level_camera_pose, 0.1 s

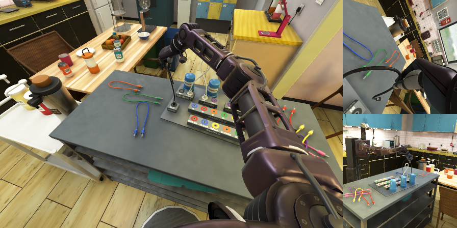R -18 356 595, 8 94 33, -97 0 25, 0, tips 13 33 106, 14 48 107, 5 38 53, -8 36 47, -18 35 43. Base. Head -20 50. Camera 580, 0 77 64, 100 0 0
R495589399508594533403500525000t500500500i500500500m500500500r500500500l500500500 B500500500 E500500

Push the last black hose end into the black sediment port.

R496589400509594533403500526000t501522492i503478491r500499500
